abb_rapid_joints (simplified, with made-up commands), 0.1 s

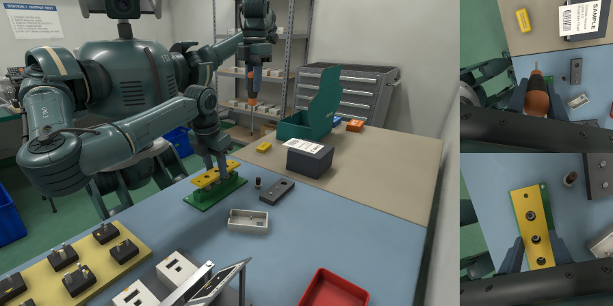R joints 75 21 -80 113 -100 88 0, 352 21 73, -1 21 -98, 100 1 -1, 41. L joints 137 57 -107 123 -57 96 134, 326 219 265, 0 -1 -100, 94 -34 0, 29. Torso joints 345. Base. Camera 775 -405 413, -59 68 -43, 76 65 -1
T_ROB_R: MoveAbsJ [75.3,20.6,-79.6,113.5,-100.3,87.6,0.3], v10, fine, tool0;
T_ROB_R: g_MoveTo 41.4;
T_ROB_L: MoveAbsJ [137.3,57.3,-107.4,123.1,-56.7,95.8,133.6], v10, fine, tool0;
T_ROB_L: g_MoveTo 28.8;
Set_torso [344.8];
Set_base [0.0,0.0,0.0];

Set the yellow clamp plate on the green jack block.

T_ROB_R: MoveAbsJ [75.1,20.6,-79.8,113.5,-100.6,87.4,0.3], v10, fine, tool0;
T_ROB_R: g_MoveTo 31.7;
T_ROB_L: g_MoveTo 0.0;
Set_base [-0.2,-0.1,0.0];
